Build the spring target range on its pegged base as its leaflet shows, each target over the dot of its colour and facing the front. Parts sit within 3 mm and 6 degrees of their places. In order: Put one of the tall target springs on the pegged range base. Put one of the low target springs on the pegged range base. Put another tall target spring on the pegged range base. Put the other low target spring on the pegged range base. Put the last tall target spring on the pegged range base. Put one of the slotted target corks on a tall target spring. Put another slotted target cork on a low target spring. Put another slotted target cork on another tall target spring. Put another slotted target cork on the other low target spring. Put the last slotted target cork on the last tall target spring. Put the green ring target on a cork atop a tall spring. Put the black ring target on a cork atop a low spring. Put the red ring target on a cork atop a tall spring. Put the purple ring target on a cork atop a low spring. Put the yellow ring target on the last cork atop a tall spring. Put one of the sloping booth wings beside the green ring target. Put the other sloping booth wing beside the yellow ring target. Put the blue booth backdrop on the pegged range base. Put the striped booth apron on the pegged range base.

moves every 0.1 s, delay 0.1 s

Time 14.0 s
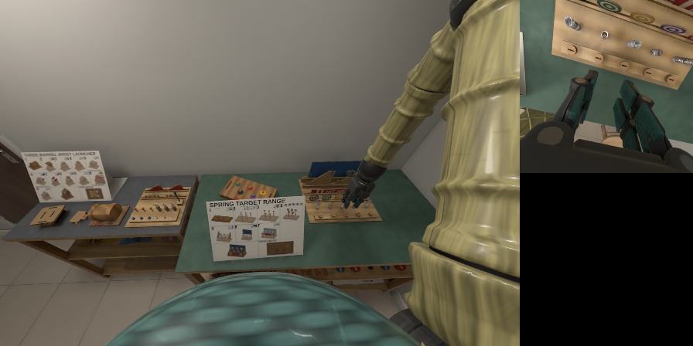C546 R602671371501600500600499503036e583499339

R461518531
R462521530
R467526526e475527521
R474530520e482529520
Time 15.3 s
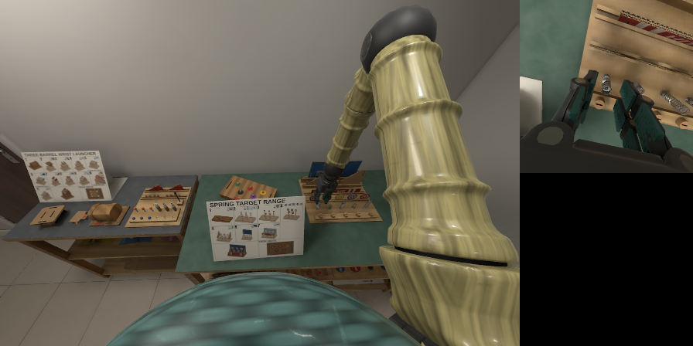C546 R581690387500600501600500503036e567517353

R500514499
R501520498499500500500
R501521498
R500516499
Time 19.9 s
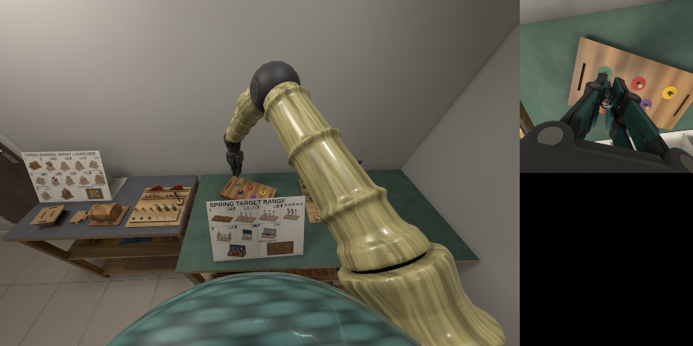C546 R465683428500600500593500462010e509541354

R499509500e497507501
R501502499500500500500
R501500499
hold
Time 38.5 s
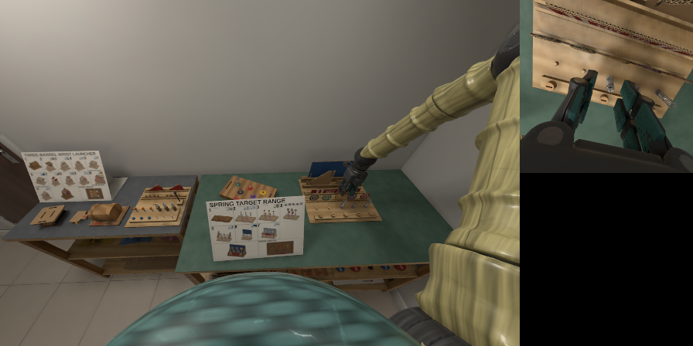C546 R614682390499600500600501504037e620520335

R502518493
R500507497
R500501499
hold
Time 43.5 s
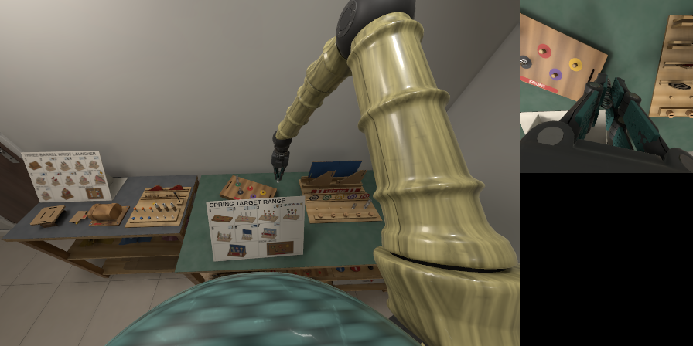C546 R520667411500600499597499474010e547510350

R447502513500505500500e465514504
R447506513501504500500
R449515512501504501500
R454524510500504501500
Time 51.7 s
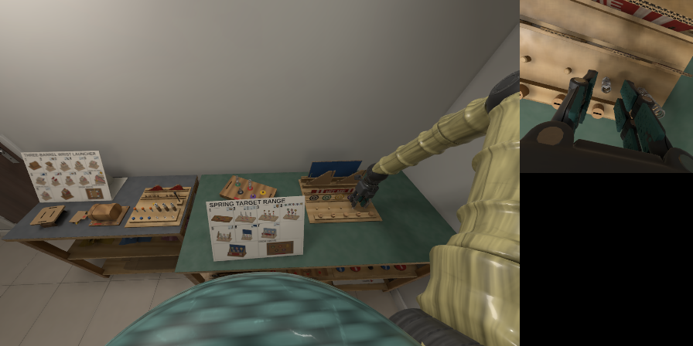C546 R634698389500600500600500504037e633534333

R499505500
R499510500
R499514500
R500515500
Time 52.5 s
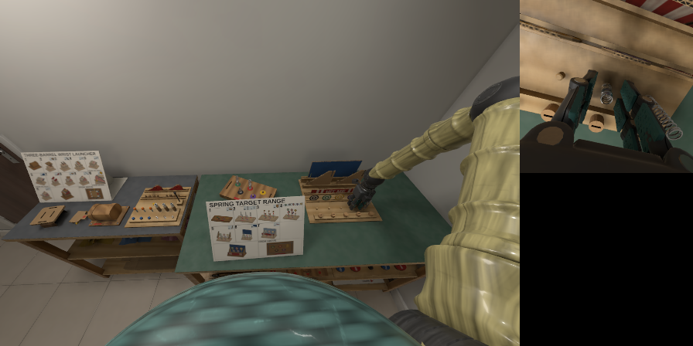C546 R634706388500600500600500504037e632540336

R500499501500500500463
R500499500
hold
hold
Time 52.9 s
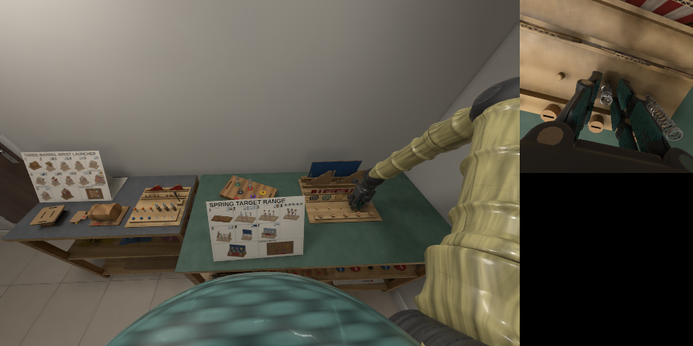C546 R634706389500600500600500504011e632540336

hold
hold
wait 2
R499491500
R499481500
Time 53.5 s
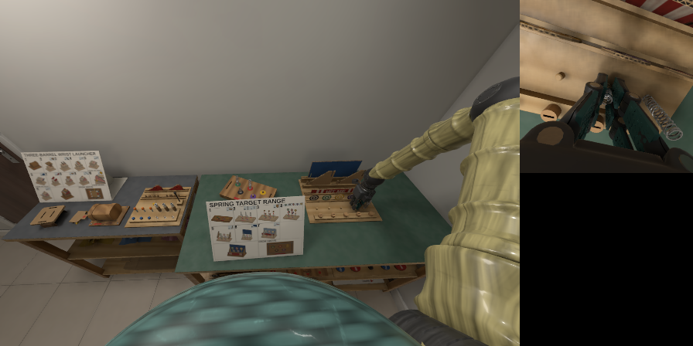C546 R634706389500600500600500504010e632539336

R496473500500501500500
R493468500500502500500
R487468502500502500500
R480471503499503500500
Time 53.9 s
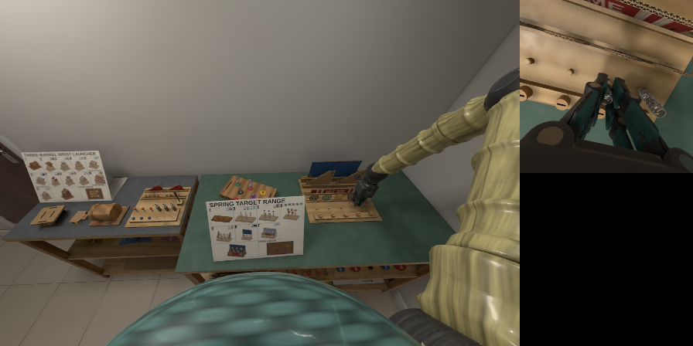C546 R632694389499600501600501502010e630528333

R473474504499503500500e483477501
R467476505500503500500e478478504
R460480506500503500500e472480508
R454483507500503500500e468483511
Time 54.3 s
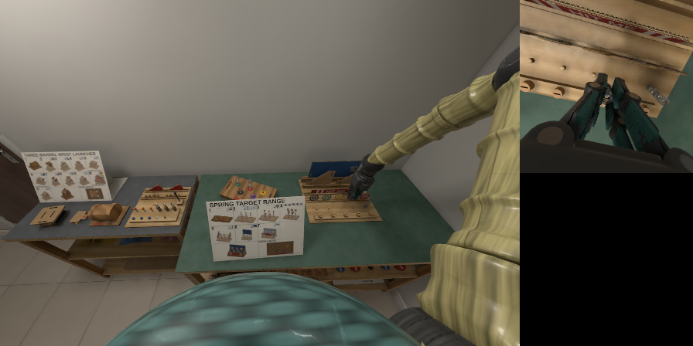C546 R619683391500600501600500497010e620518334

R450485509500503500500e464485513
R449488509499504500500e462487513
R447490508499504500500
R447490508500503500500
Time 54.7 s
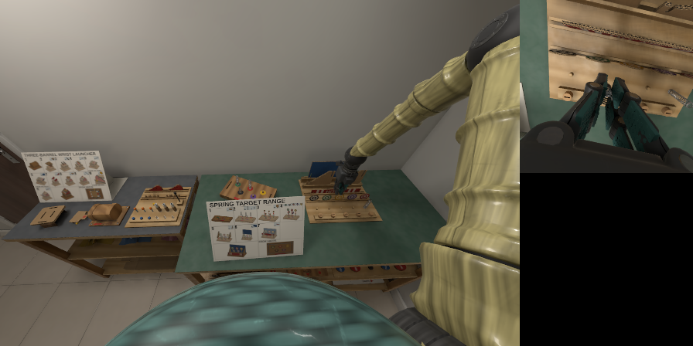C546 R598677394500600500600500492010e602512341

R447490508500503501500
R447491508500504501500
R447491509500504500500
R448490509500504500500
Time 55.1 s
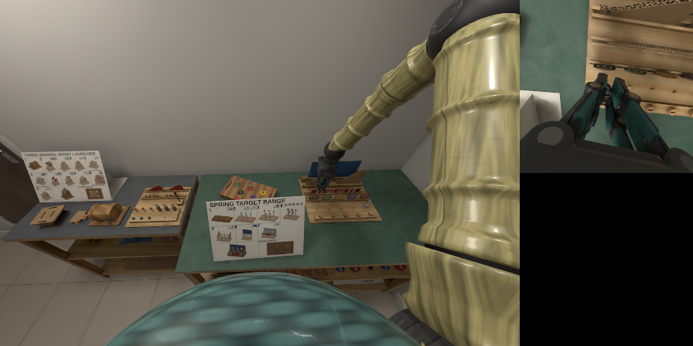C546 R574673398500600500599500487010e583508345

R448490509500503501500e467495504
R448490508500503501500e467496503
R448491508500504500500e464496503
R447491508500504500500
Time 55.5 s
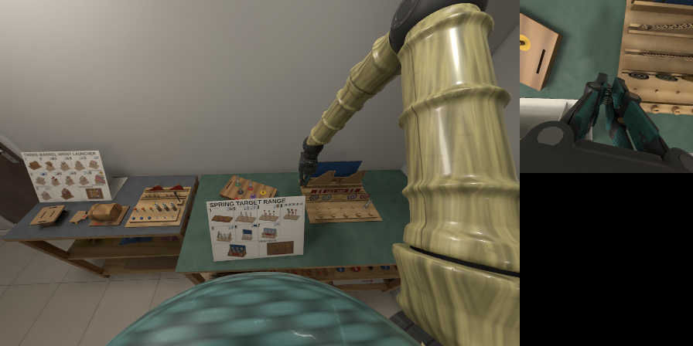C546 R551669402500600500598500481010e567506347

R447491509500503500500
R447491508500503500500
R448491508500504501500
R447492508501504501500
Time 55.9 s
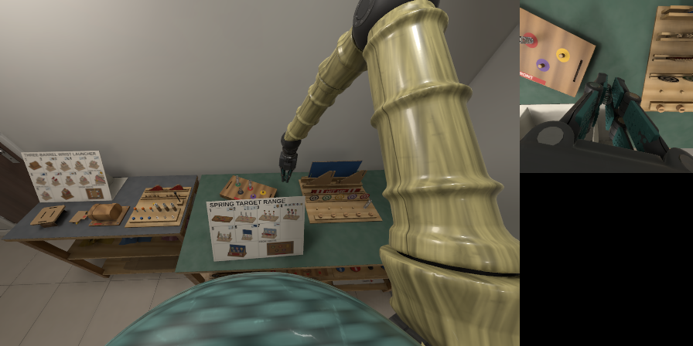C546 R528665405501600500597499476010e550506347

R448497507501504500500
R448503506500503500500e466510502
R451514503500503501500
R456525500500504501500
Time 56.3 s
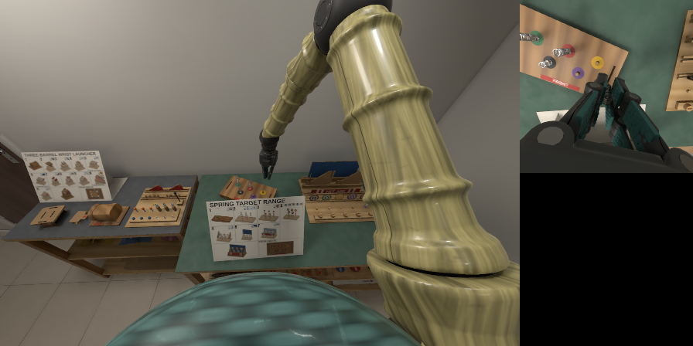C546 R505665409501600500595499470010e534510348

R466536497500506500500
R475544494501507500500
R485547492
R493544492
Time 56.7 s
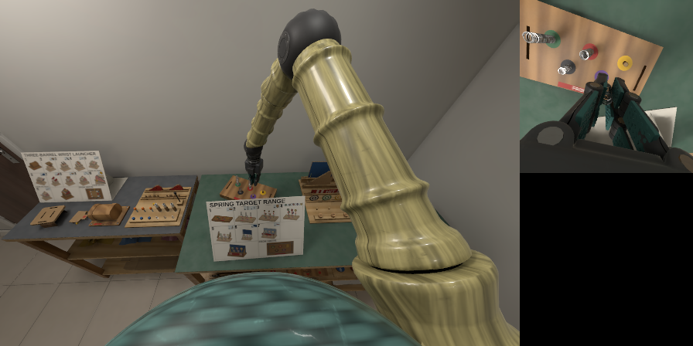C546 R491682407501600500593499462010e520524352

R498532494
R500520495
R500509497
hold
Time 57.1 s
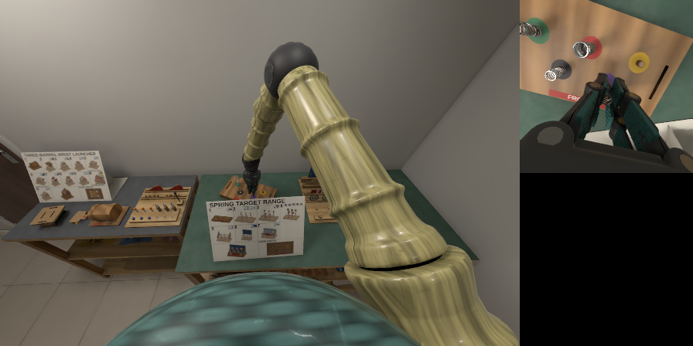C546 R490695404500600500593500462010e517531354

hold
hold
hold
hold
R500500500
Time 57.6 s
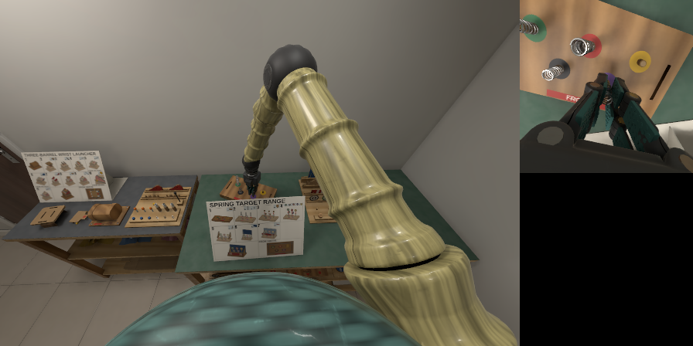C546 R490695404500600500593500462010e517531354

R501500500
hold
hold
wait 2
R500502500
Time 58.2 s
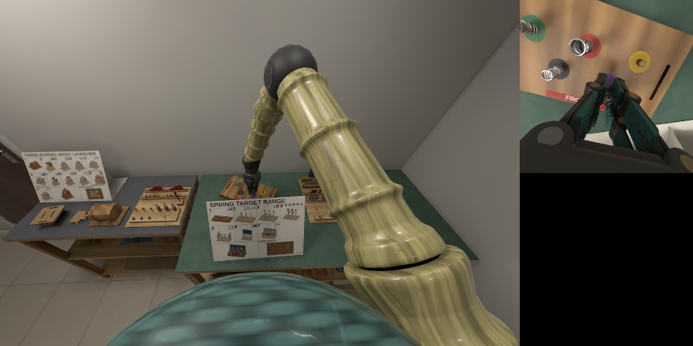C546 R490695404500600500593500462010e517531354

R500504500
R499505500
R499504500
R500504499
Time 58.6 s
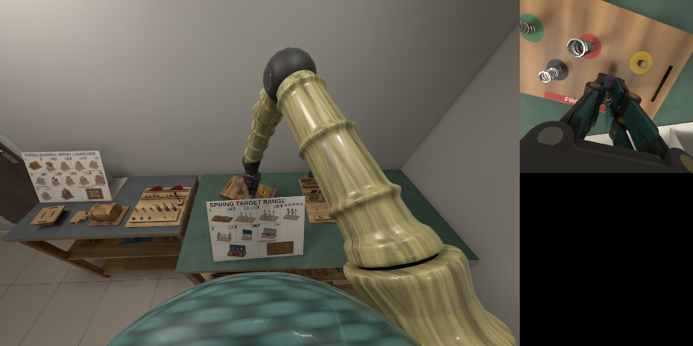C546 R490697404500600500593500462010e517533354

R500504499
R500505500
R500505500
R500505500
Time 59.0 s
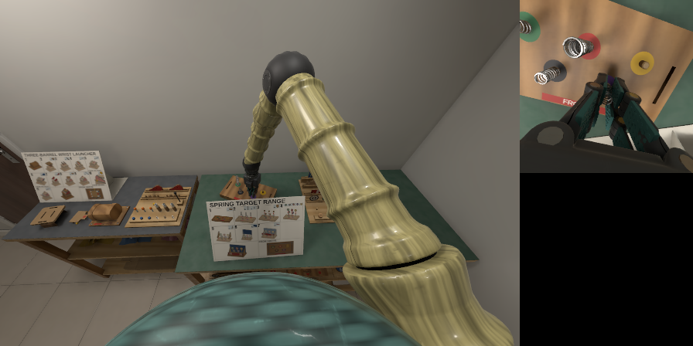C546 R490699404500600500593500462010e517535355

R500504500
R500504500
R499503500
hold
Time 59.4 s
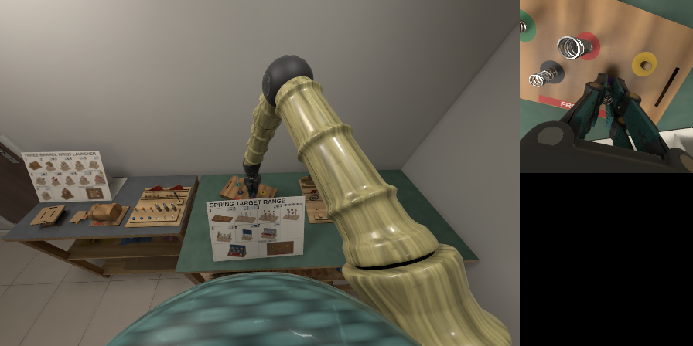C546 R490701404500600500593500462010e516536355

hold
R500500499500500500524
hold
hold
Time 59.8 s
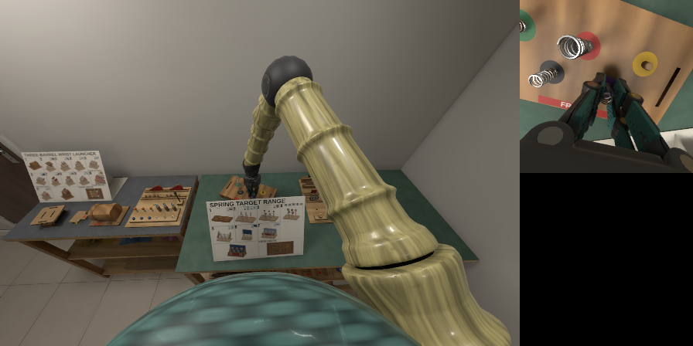C546 R490701404500600500593500462034e516536355

hold
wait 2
R500490500
R500479500
R500468500e510474493
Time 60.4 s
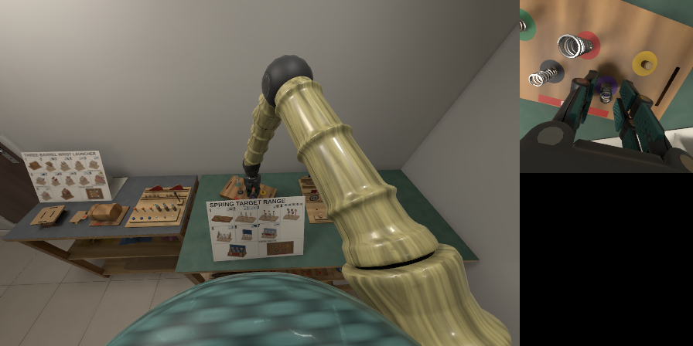C546 R490698404500600500593500462034e517533354

R502460499499499500500e513469491
R506453500499498500500e515462487
R510450500500497500500
R521453499500496500500
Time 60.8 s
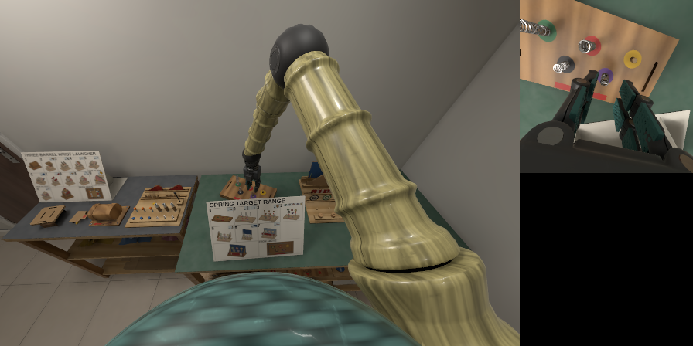C546 R492680404500600500593500464034e523516349

R532461498499496500503
R544479498499496500503
R552495498499497500500
R554504498499497500500
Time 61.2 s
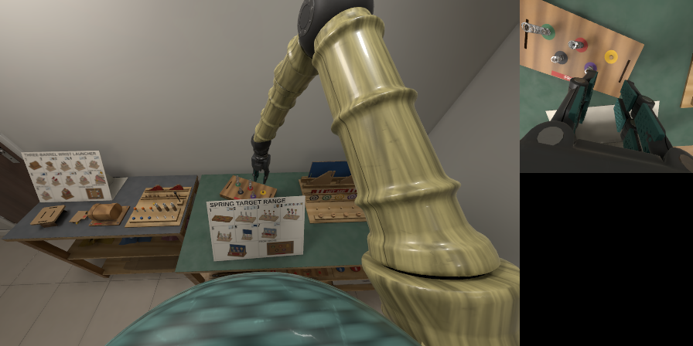C546 R507666404500600500595500470037e538506346

R554506498500496500500
R554506497500497500500e541500503
R553505496500497499500e541500502
R554505497500496499500e540501500
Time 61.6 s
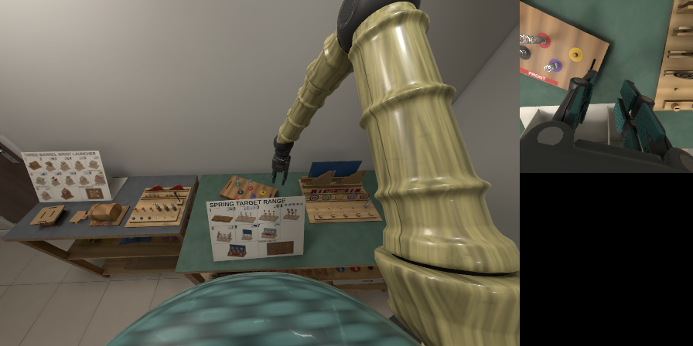C546 R531668402499600500597501475037e556506348

R554505497500496500500
R554505497500497500500
R553505497500497499500
R554506497500497499500
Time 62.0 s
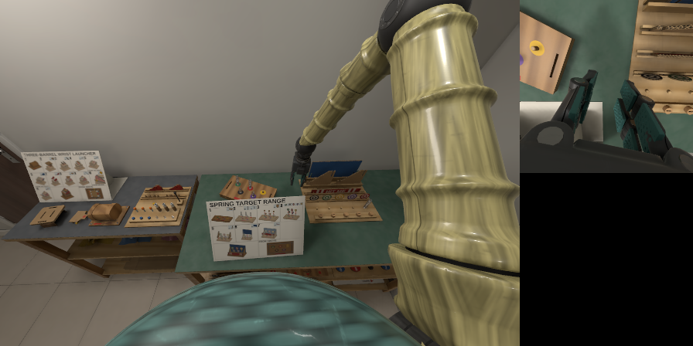C546 R555671401499600500598501480037e574507346

R553505497500497500500
R553505497500496500500
R554505497500496499500
R553505498500497499500e541508491
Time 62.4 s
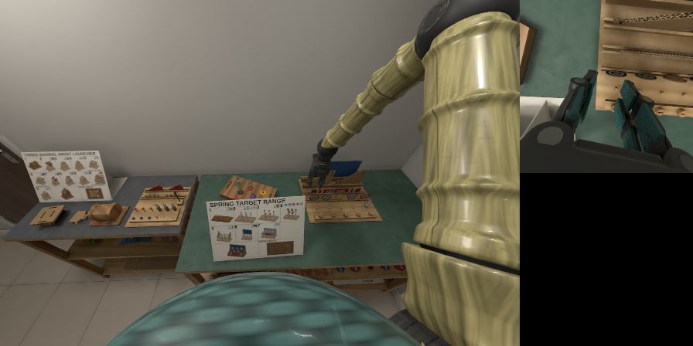C546 R579673400499600500599501486037e592510343

R553505498500497499500
R553506497500496500500
R553505497500496500500
R553505496500497500500
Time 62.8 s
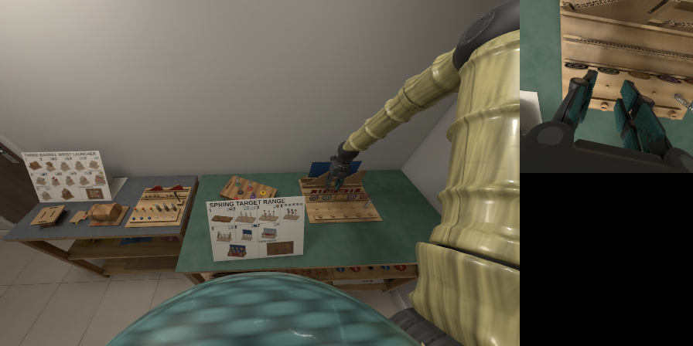C546 R602676399499600500600501491037e612515338

R552505497501497499500
R549505497501497499500
R546504497500497499500e533514484
R541504497500497500500e531514484
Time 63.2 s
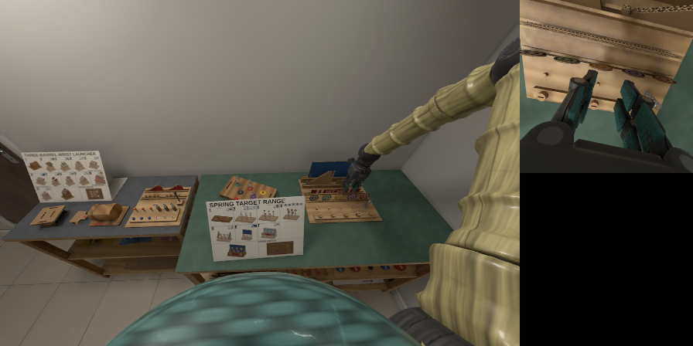C546 R625678398499600500600501496037e628521331

R538504497500497500500e525512486
R533504497500496499500e522512488
R528506495500495499500e519511489
R525508493e515511492
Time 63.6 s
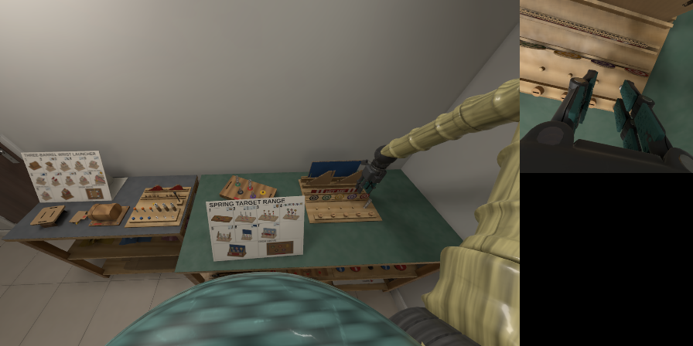C546 R641680397499600500600501502037e638527325

R521511490e512510494
R516514489e510509495
R511515487e508509497
R506513488e505506498
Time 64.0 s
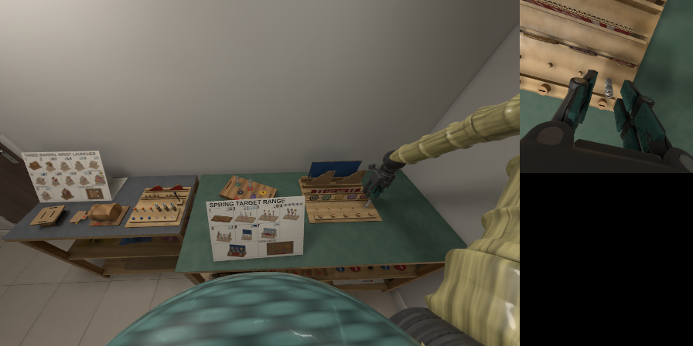C546 R650686393500600500600500503037e643531322

R502509490e502504500
R500504495e500502501
hold
hold
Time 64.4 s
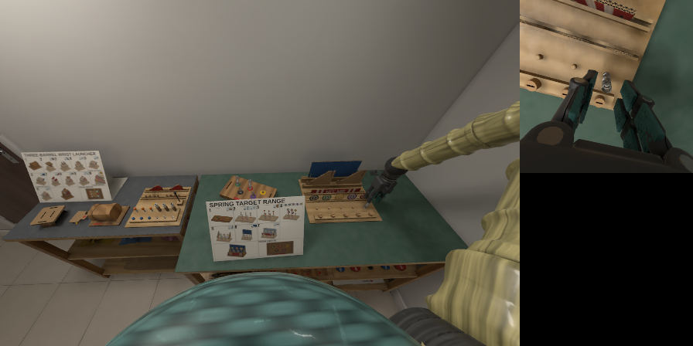C546 R651690389500600500600500503037e644532322

hold
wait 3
R499505500
R499513500
R500519499
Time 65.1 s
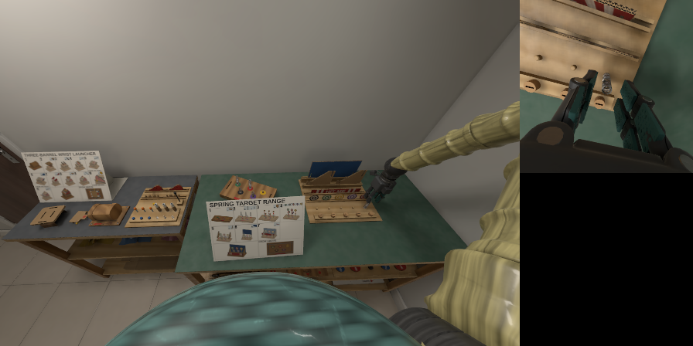C546 R651692390500600500600500503037e644534324

R500521499
R499515500
R499508500
R499503499
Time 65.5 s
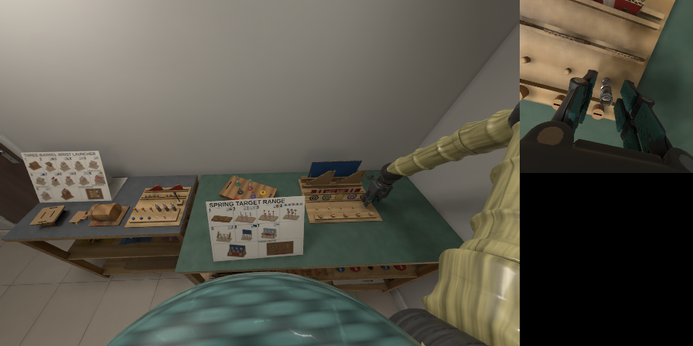C546 R651699389500600500600500503037e643540326

hold
hold
R500499500500500500463
hold
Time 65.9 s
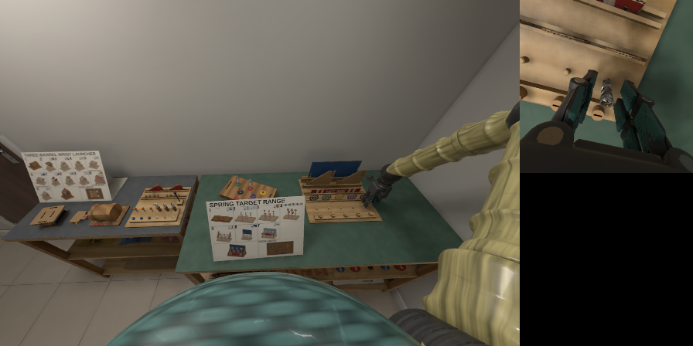C546 R651700389500600500600500503033e643540326

R499499500
hold
hold
hold
R499493500
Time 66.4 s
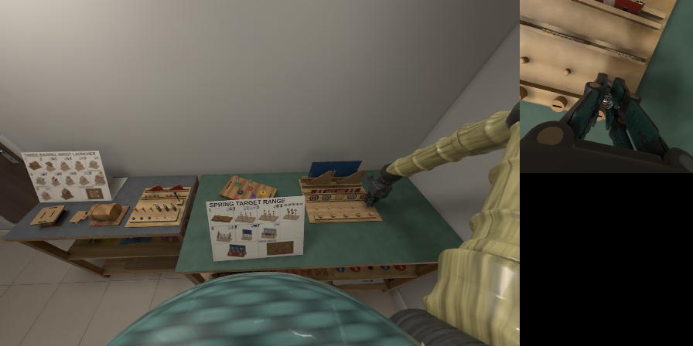C546 R651700389500600500600500503010e643540326

R499485500
R498478500
R495475500500501500500
R489477502
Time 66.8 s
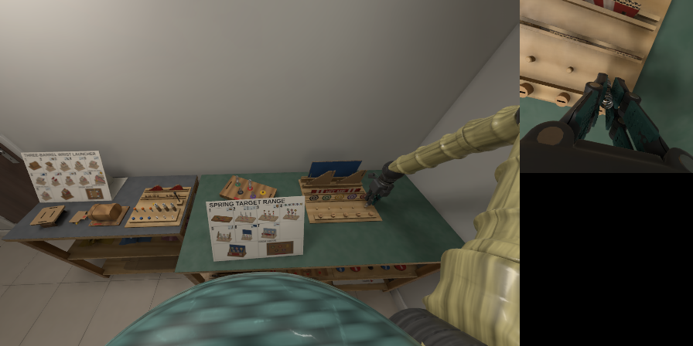C546 R651693390500600501600500503010e643533324

R485481503500502500500
R480485505
R475487506499502500500
R471489508499503500500
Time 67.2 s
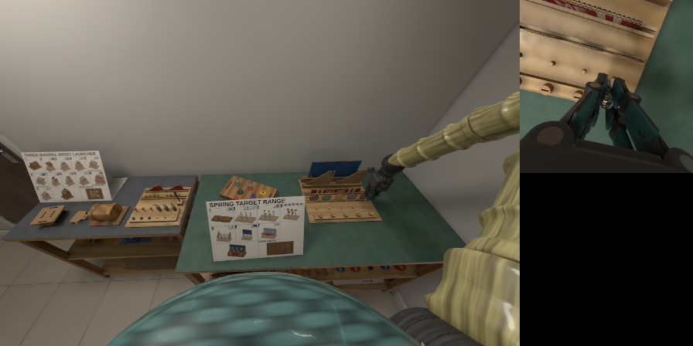C546 R644685391500600501600500501010e637526326

R467491509500503500500e480490512
R462493509500503500500e478491513
R459494510500503500500
R455496511500503500500
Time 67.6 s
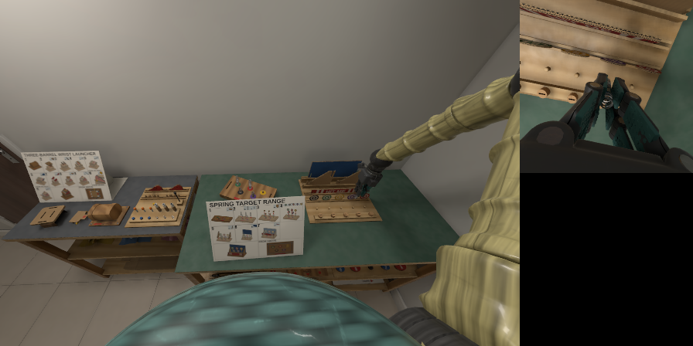C546 R629682395500600500600500496010e626522332

R451497512500503500500
R448498513500504500500
R448499513500504501500
R448499513500504501500
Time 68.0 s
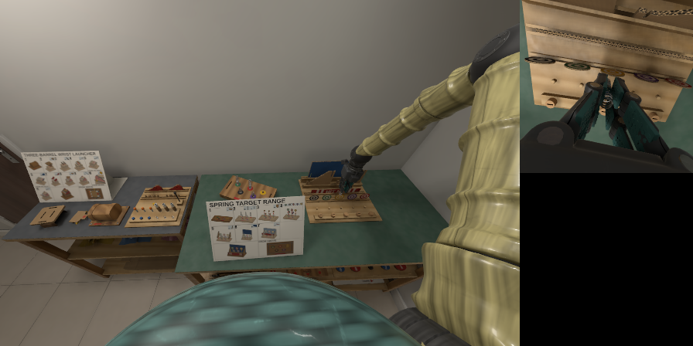C546 R607681401500600500600500490010e609519341

R448498513500504500500
R448498513500504500500e463498515
R447498513500504500500e465500513
R448498513500504500500
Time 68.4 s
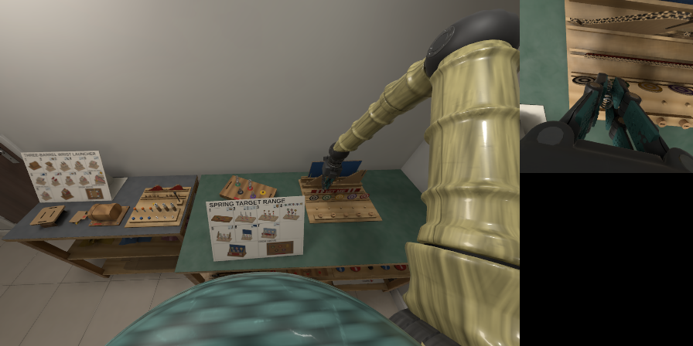C546 R584681406500600500599500484010e592518348

R449499513500504501500
R448499513500504501500
R448499512501504500500
R448498513501504500500
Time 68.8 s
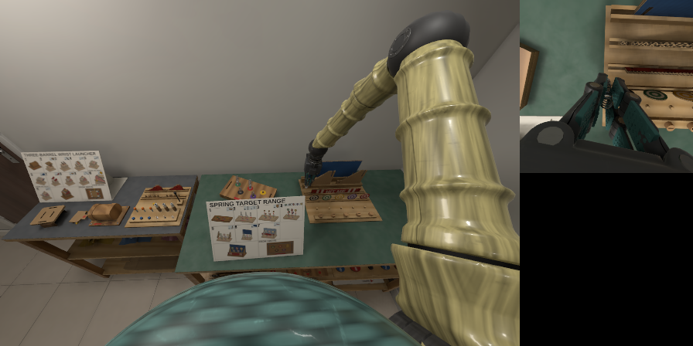C546 R562680412500600500598500478010e574519353

R448498513500503500500
R448499513500503500500
R448499512500504501500e465507505
R448500511500504501500e467508504
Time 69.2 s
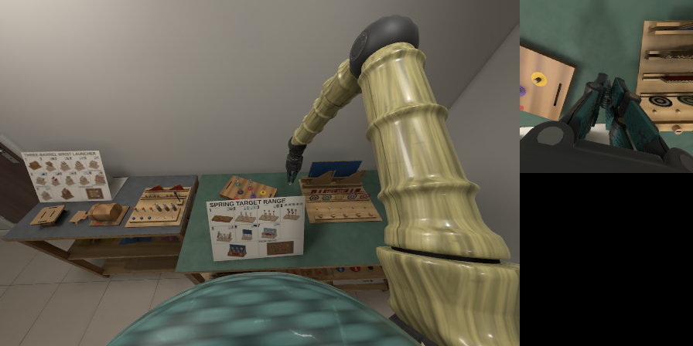C546 R539680418500600500596500473010e557522356

R448501509500504500500e465509503
R448503504500504500500e462509502
R449506499501504500500e462508500
R458513488501504500500
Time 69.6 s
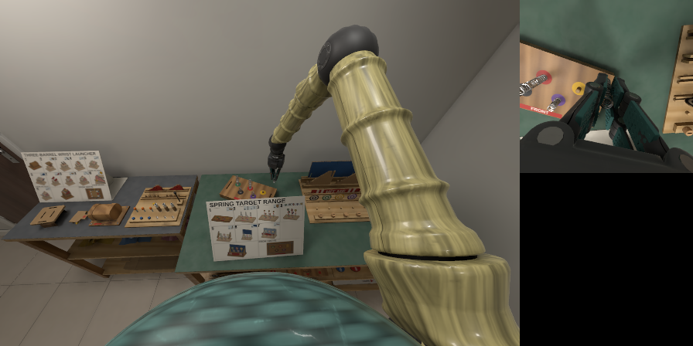C546 R516681421500600499594499466010e540526357

R470517479500504500500
R484514479500503501500
R495509484
R500504491
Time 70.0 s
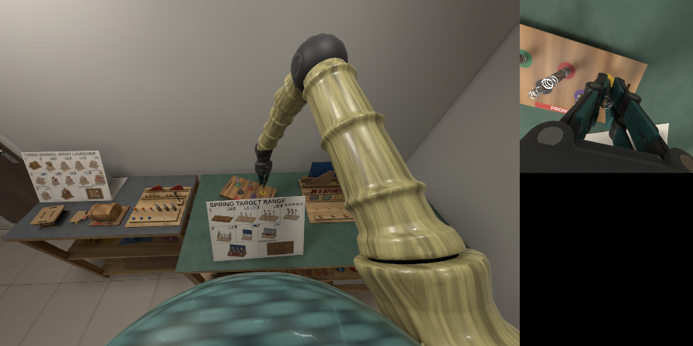C546 R505687413500600500592500462010e532527356

hold
hold
hold
R500501500
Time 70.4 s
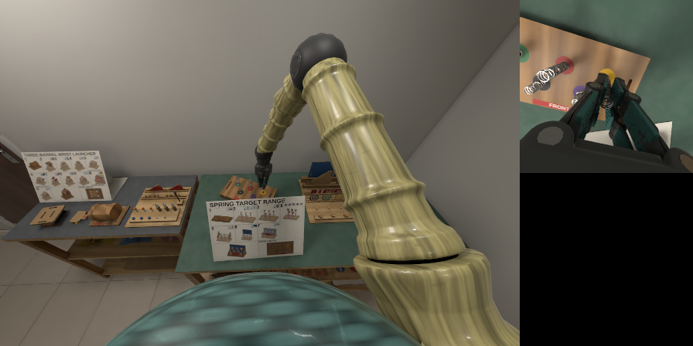C546 R505688412500600499592500462010e532527356

R500503500
R500504500
R500504500
R500504500
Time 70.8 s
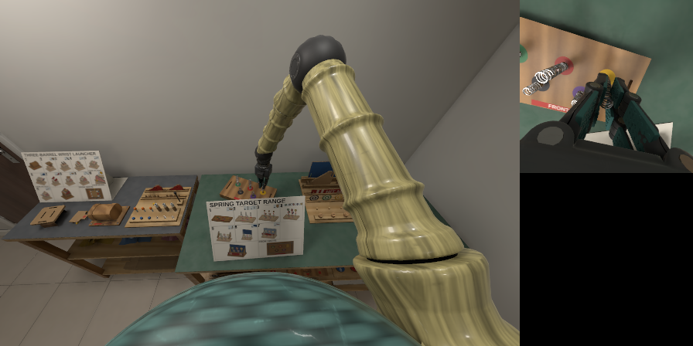C546 R505689412500600499592500462010e532528356

R500505500
R500505500
R500505500
R500504500
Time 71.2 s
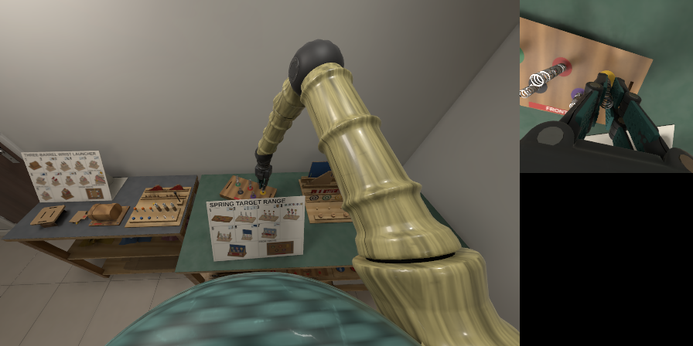C546 R505691412500600499592500462010e531530357

R499504500
R499504500
R500504500
hold
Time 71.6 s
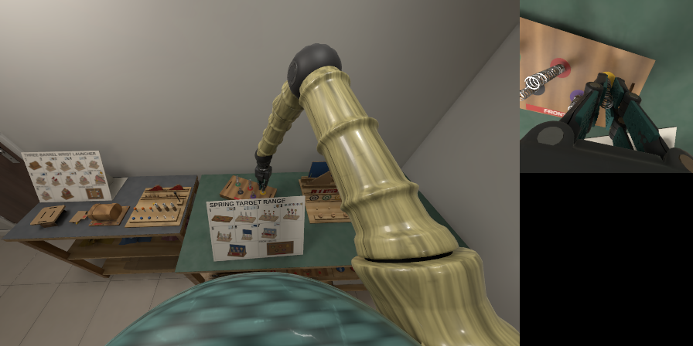C546 R505693412500600499592500462010e531532358

hold
hold
R500500499501500500524
hold
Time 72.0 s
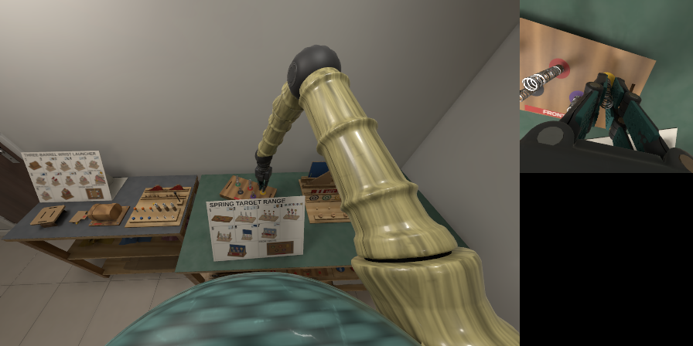C546 R505694412500600500592500462011e531532358

R499500500
hold
R500500500
hold
hold
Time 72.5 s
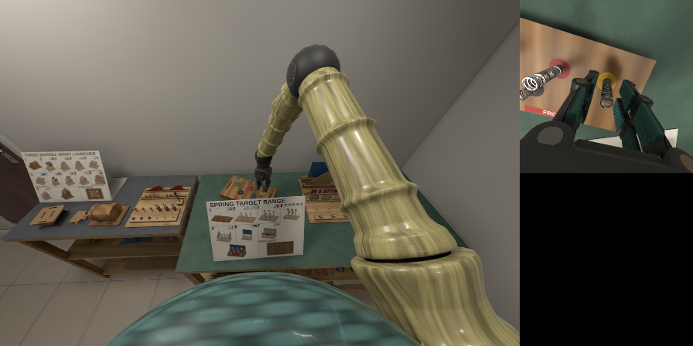C546 R505694412500600500592500462034e531532358

hold
R500491500
R500480500
R500469500
R503464497499498500500
